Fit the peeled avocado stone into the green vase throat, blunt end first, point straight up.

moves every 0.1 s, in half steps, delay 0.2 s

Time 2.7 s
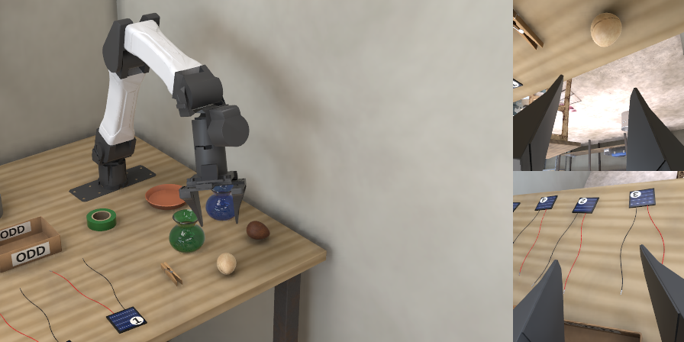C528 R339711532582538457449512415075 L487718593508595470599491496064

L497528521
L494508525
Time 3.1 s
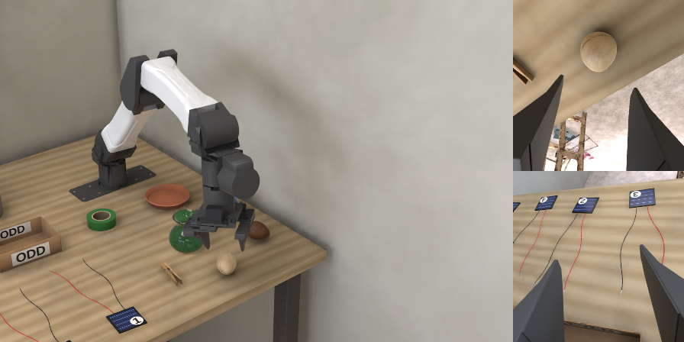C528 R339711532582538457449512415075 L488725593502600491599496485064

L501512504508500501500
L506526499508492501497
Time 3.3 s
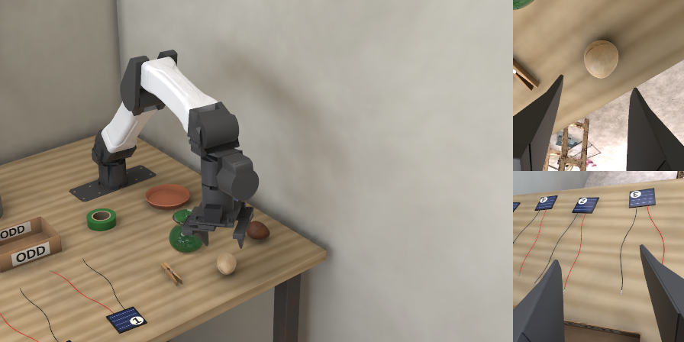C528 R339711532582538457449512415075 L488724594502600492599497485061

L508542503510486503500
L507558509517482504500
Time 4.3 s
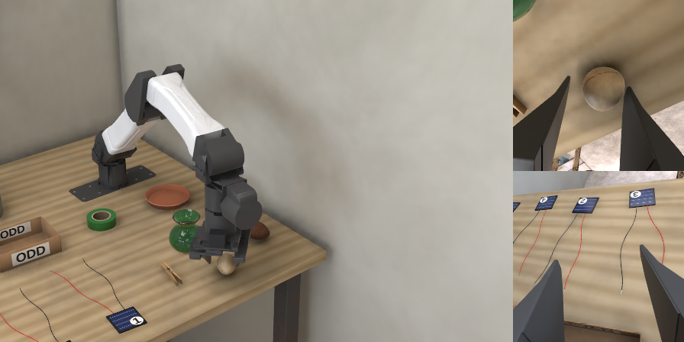C528 R339711532582538457449512415075 L489736595500600499600500492049

hold
L503522508504496501497
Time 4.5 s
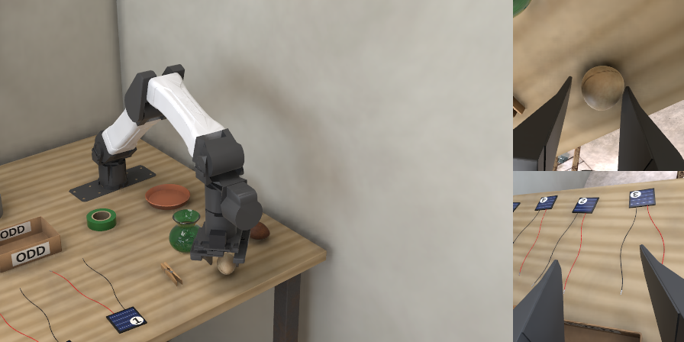C528 R339711532582538457449512415075 L489736595500600499600500492046

hold
L501522508506496501497
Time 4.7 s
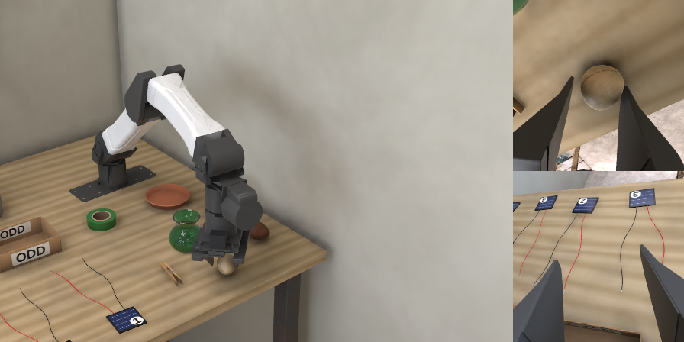C528 R339711532582538457449512415075 L489736594500600499600499492043

hold
L501522508506496501497
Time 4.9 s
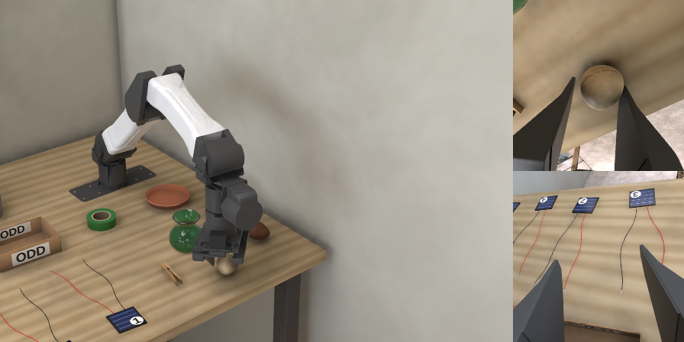C528 R339711532582538457449512415075 L489736594501600499600499492040

hold
L501520508504498501497
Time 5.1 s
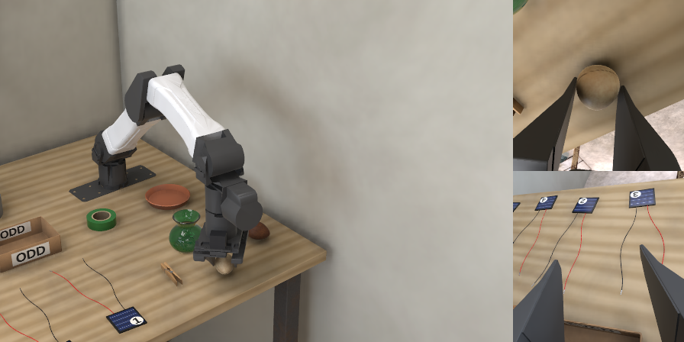C528 R339711532582538457449512415075 L489736594501600499600499493037

hold
L501520508504498501497
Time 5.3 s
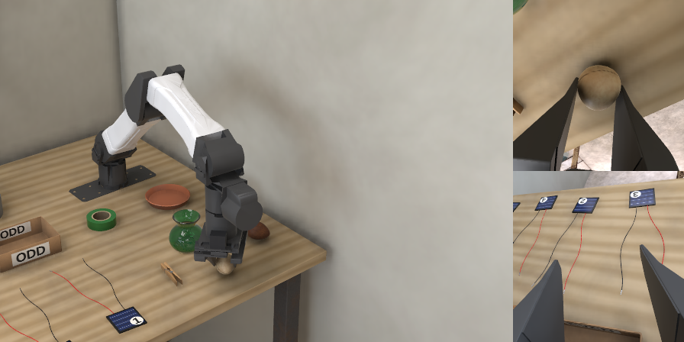C528 R339711532582538457449512415075 L489736594501600499600499493037

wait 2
L500492498502506498500
L495468493497516496500
L489464495498534500500
L488464502500554502500
L493466493496578501500
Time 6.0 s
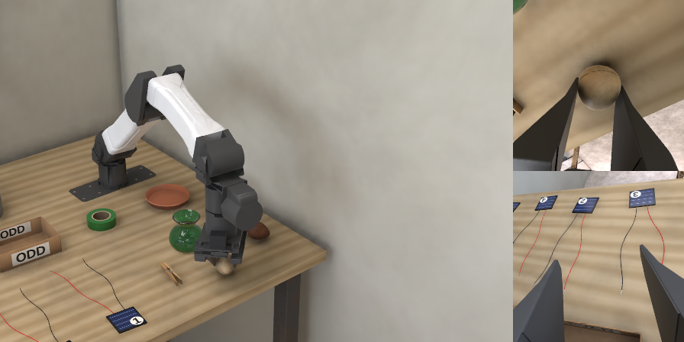C528 R339711532582538457449512415075 L489736594500600499600499491037

L500468486492598497500
L502478484491608495500
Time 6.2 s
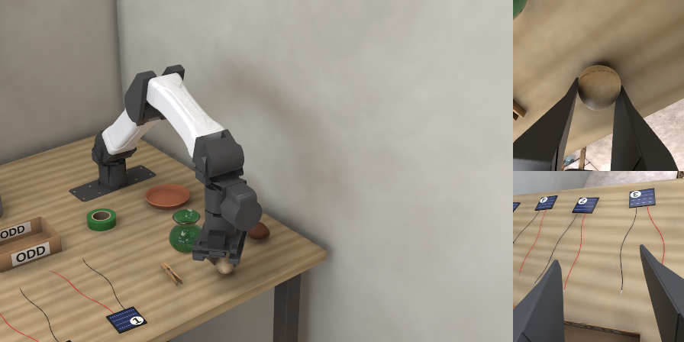C528 R339711532582538457449512415075 L488735594499600500598500481037

L504488483489610495500
L506496483489596495500
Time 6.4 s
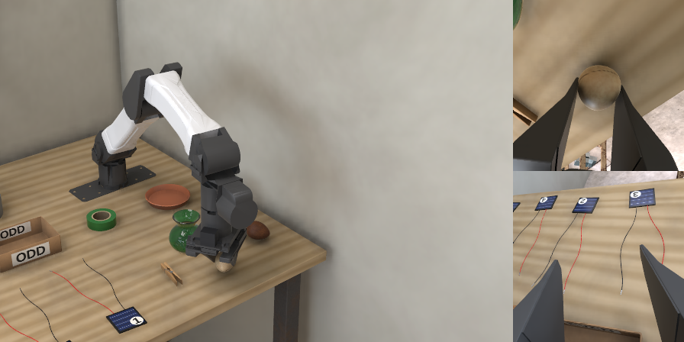C528 R339711532582538457449512415075 L488734595499600500593501462037

L505502481489580495500
L505506479492556497500
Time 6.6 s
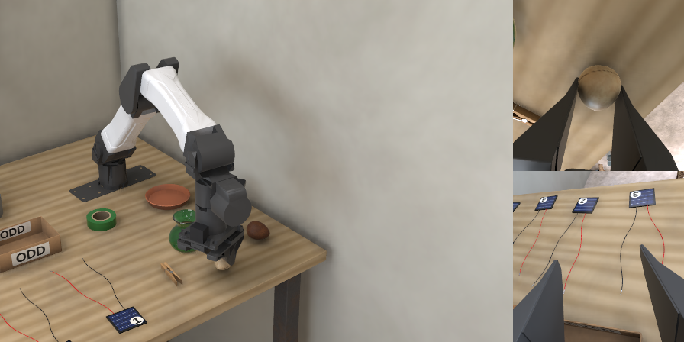C528 R339711532582538457449512415075 L488735595499600500581501441037

L503506479
L501506480
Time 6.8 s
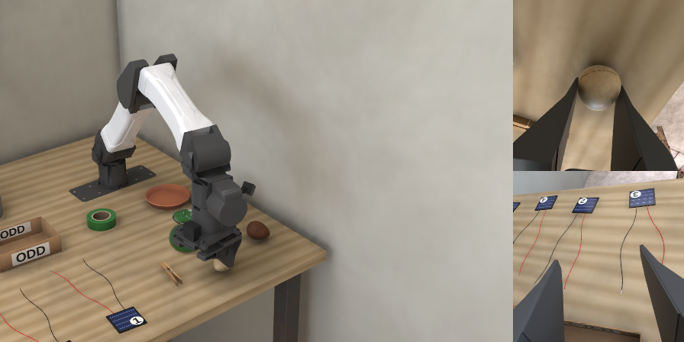C528 R339711532582538457449512415075 L488736596498600500570501428037

hold
L497506482
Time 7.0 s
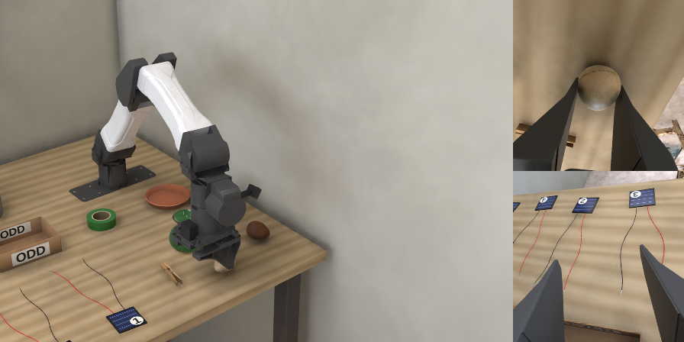C528 R339711532582538457449512415075 L488736595498600500564501423037

hold
L498506484494508499520
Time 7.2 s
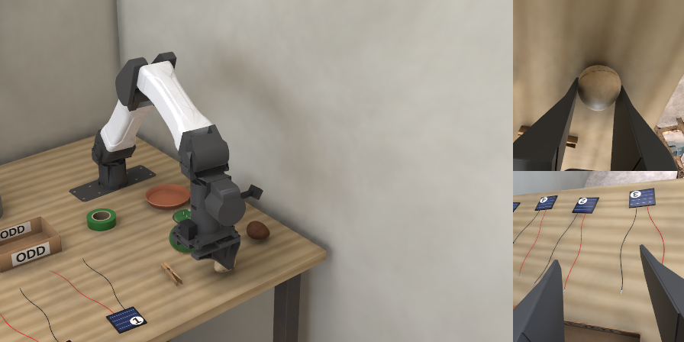C528 R339711532582538457449512415075 L488736595499600500563501422037

L496504486496506499500
L495502491498502500500
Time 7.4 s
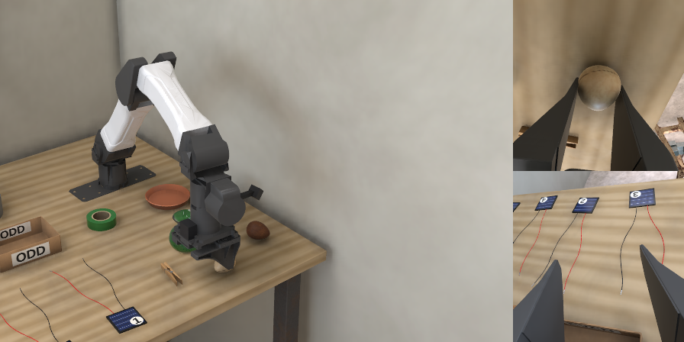C528 R339711532582538457449512415075 L488736595499600499562500422049

L493502497504500497500
L496506499511498492500
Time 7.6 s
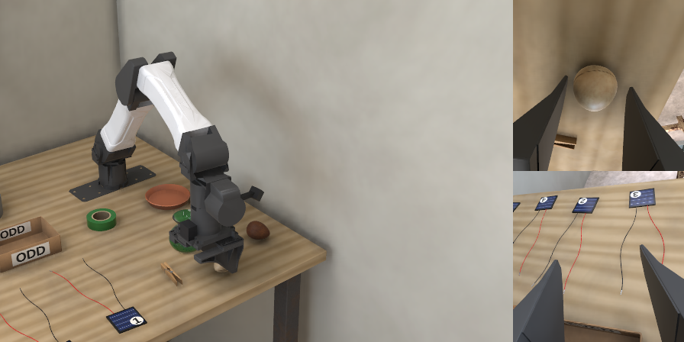C528 R339711532582538457449512415075 L489737594499600498562499422057

L494500501519498481500
L494494503530498469500
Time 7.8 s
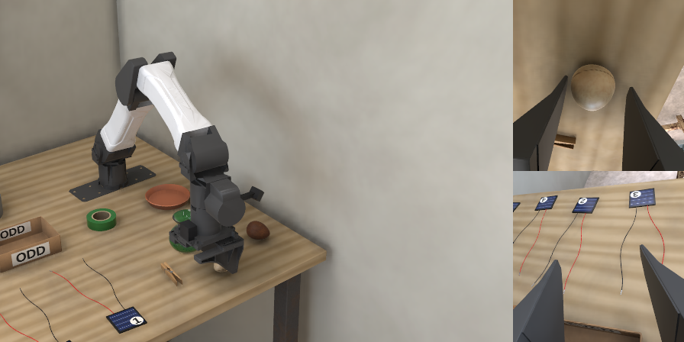C528 R339711532582538457449512415075 L489737594499600498562499421057

L496492503538500458500
L501494506545500449500
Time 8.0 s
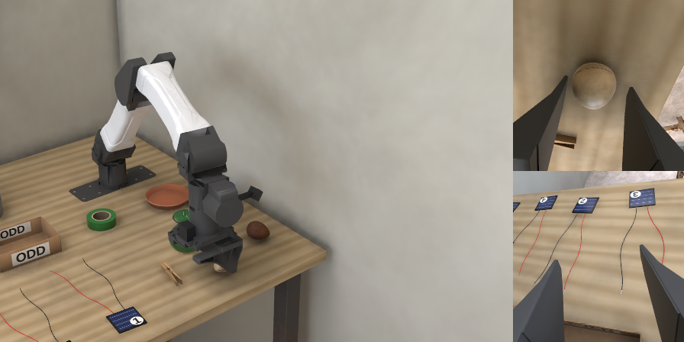C528 R339711532582538457449512415075 L488736594504600503562499421057

L505500509547498445500
L510504515545498445500
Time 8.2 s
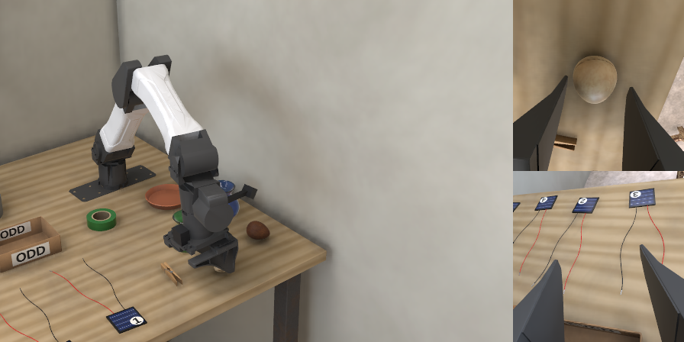C528 R339711532582538457449512415075 L487735593514598511560500420057

L514506516539496450500
L516504514530496459500
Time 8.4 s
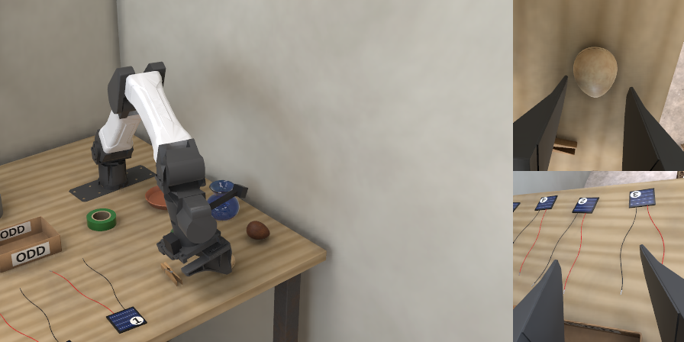C528 R339711532582538457449512415075 L486736593522596518560501420057

L516500510520496469500
hold
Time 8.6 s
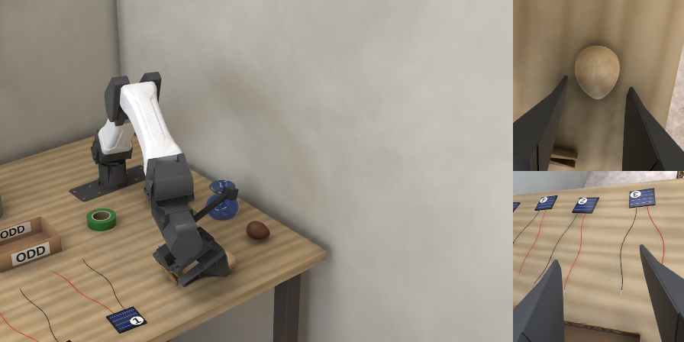C528 R339711532582538457449512415075 L486737594533590528560502420057

hold
hold
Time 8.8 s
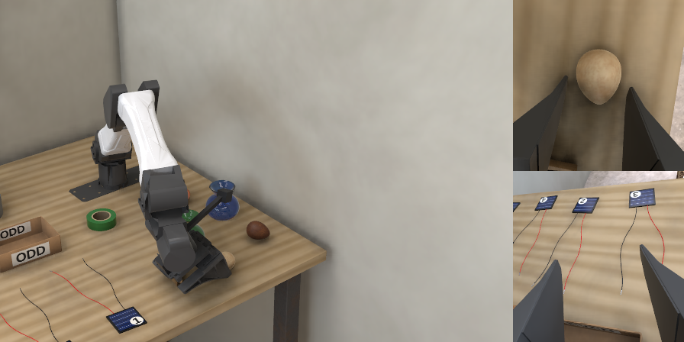C528 R339711532582538457449512415075 L487737594537588531561502421057

L506494501499500496497
L508492501496500499500
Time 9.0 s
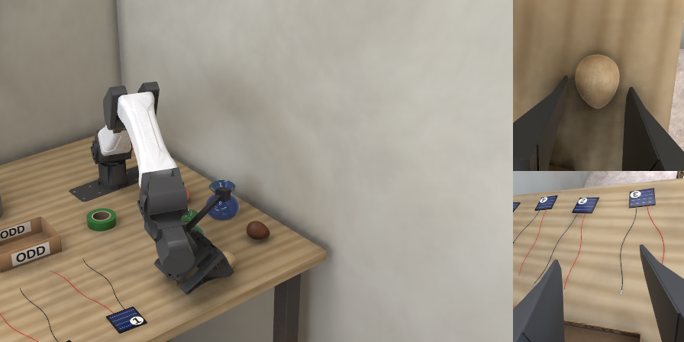C528 R339711532582538457449512415075 L488736595539586531561501421057

L509492505496500499497
L507494505496502501500
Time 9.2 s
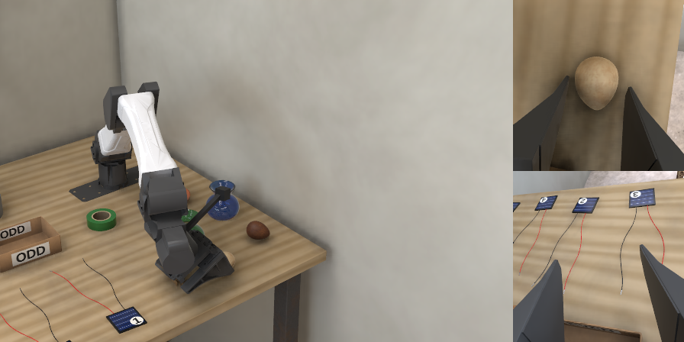C528 R339711532582538457449512415075 L488736595540586531561501421054

L503492506498502500497
hold
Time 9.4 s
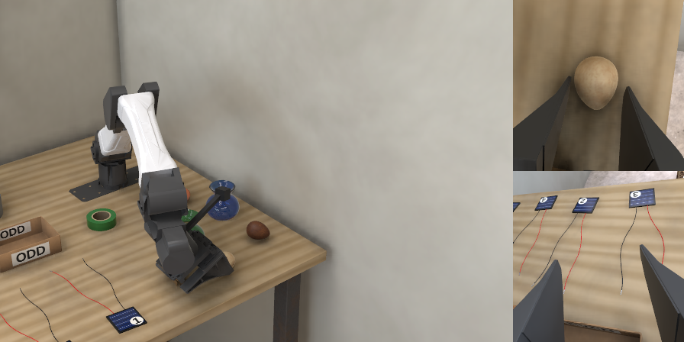C528 R339711532582538457449512415075 L488737595540586531562500421051

L506482499494502499497
hold
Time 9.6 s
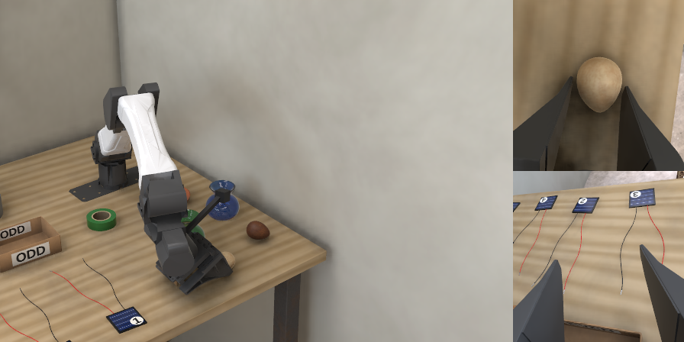C528 R339711532582538457449512415075 L488738596539586532561502421048

L506482499494500499497
hold
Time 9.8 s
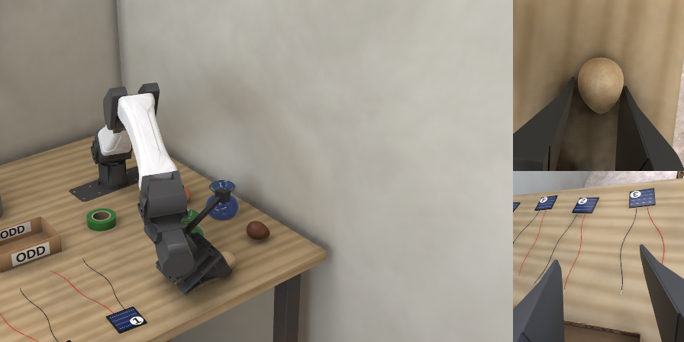C528 R339711532582538457449512415075 L488738596539586532561501421045

L506482497496500499497
hold
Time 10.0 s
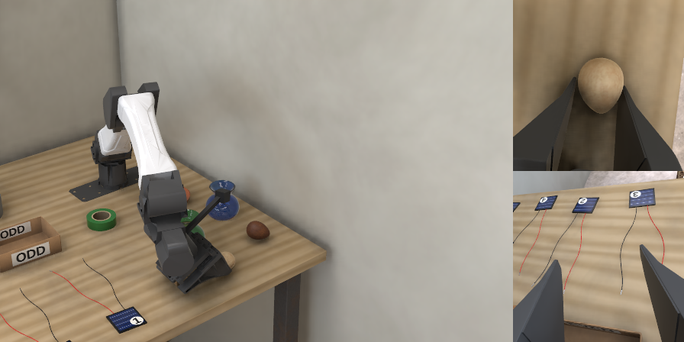C528 R339711532582538457449512415075 L488738596539586532561501421042

L506482497496500499497
hold
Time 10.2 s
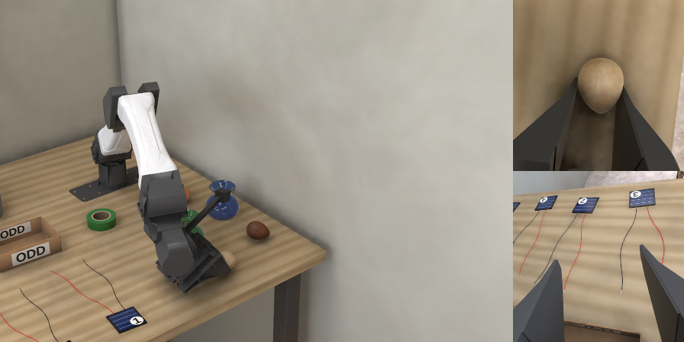C528 R339711532582538457449512415075 L488738596539586532561501421039

L506482497496500499497
hold
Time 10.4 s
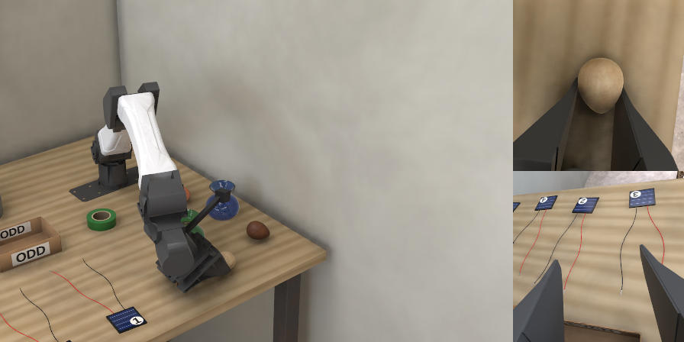C528 R339711532582538457449512415075 L488738596539586532561501421036

L506482497496500499497
hold
